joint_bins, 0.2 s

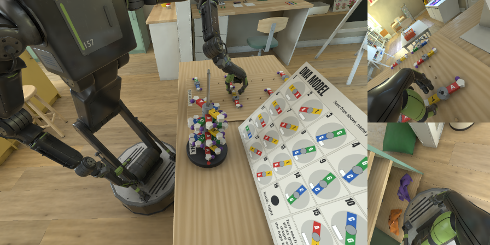R joints -34 18 -16 75 69 -20 40, 121 -143 545, 10 87 -48, 43 -47 -77, 96, tips 15 -12 123, 21 106 124, 4 106 125, -13 107 122, -28 104 102. L joints 84 62 -122 114 27 -61 114, 456 320 839, 5 -7 -100, -86 -51 -1, 29, tips 15 -25 124, 24 -69 125, 6 -69 126, -10 -41 66, -21 -39 59. Torso joints 461. Base. Camera 620 -331 1307, -41 57 -71, 85 52 -8

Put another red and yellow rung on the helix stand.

128 128 128 128 128 128 128 255 128 128 128 128 128 128 128 128 128 128 128 128 128 128 128 122 125 128 123 123 130 132 76 128 128 128 128 128 128 128 128 128 128 128 128 128 128 128 128 128 128 128
